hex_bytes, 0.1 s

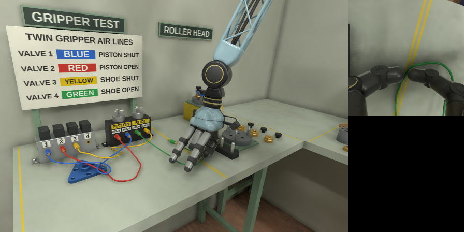R 115 357 625, -9 99 -11, -68 -14 -72, 5, tips 0 -15 157, 30 116 164, 0 13 160, -30 118 162. Camera 369, 2 33 95, 100 -5 0

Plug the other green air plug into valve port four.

800800800800800800ECD800800800800800800800800800800800800
